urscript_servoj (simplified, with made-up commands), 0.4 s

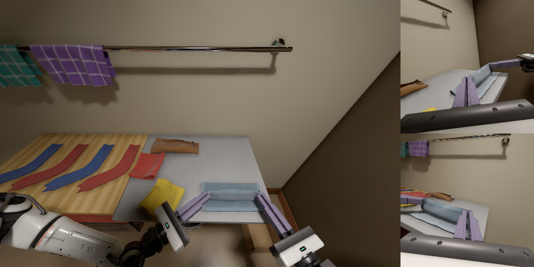R joints 30 68 -112 121 -88 -74 130, 353 -217 815, 94 33 -5, 34 -94 0, 7. L joints 52 40 -124 115 -78 -56 124, 358 -20 815, 64 -77 -5, -77 -64 0, 4. Torso joints 328. Base. Head 0 42. Camera 154 0 1303, 74 0 -67, 0 -100 0
right: servoj([0.5195, 1.1953, -1.9578, 2.1140, -1.5434, -1.2840, 2.2761])
right: rq_move(242)
left: servoj([0.9083, 0.6990, -2.1605, 2.0152, -1.3647, -0.9762, 2.1594])
left: rq_move(247)
set_torso([0.328])
set_base([0.000, 0.000, 0.0000])
set_head([0.0016, 0.7329])

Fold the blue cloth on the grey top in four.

right: servoj([0.5012, 1.1984, -1.9663, 2.1093, -1.5643, -1.3031, 2.2819])
right: rq_move(204)
left: servoj([0.8934, 0.7102, -2.1689, 2.0247, -1.3847, -0.9865, 2.1539])
left: rq_move(203)
set_base([0.000, 0.000, 0.0001])
